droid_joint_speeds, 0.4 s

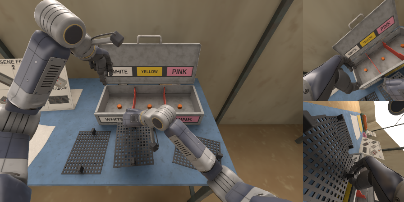R joints 7 32 -49 96 32 -64 -54, 497 88 90, 59 7 -81, -4 100 5, 6, tips 15 35 124, 24 55 125, 5 57 124, -10 43 56, -22 42 51. L joints 30 81 -44 96 50 -111 40, 532 167 323, 0 0 -100, -100 0 0, 40, tips 15 -19 125, 24 -74 126, 6 -74 125, -10 -40 66, -21 -39 60. Torso joints 553. Base. Head 0 45. Camera 115 1 616, 70 0 -71, 0 -100 0

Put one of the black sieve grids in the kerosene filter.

[-0.07, 0.31, 0.15, 0.09, 0.13, -0.30, 0.21, 1.00, 0.000, 0.000, 0.000, 0.000, 0.000, 0.000, 0.000, 0.000, 0.000, 0.000, 0.000, 0.000, 0.000, 0.000, 0.000, 0.00, 0.00, 0.00, 0.00, 0.00, 0.00, 0.00, 0.58, 0.000, 0.000, 0.000, 0.000, 0.000, 0.000, 0.000, 0.000, 0.000, 0.000, 0.000, 0.000, 0.000, 0.000, 0.000, 0.000, 0.000, 0.000, 0.000, 0.00, 0.00]
